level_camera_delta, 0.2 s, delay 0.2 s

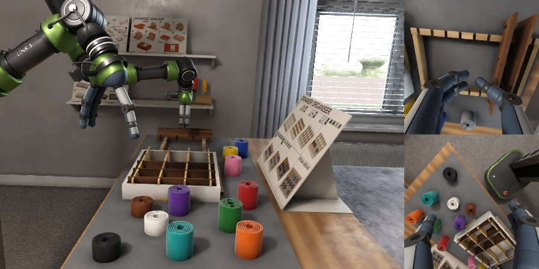R -193 172 738, 0 100 0, -82 0 57, 126, tips 0 -75 146, 12 74 147, -12 74 147. L -61 311 1421, -1 100 -6, 0 6 100, 10, tips 0 14 145, 12 -13 147, -12 -13 147. Base. Camera 415, 1 24 97, 100 -4 0

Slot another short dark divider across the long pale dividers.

Ri500500500m500500500 L501521561501499499499t500500500i500500500m500500500 B500500500
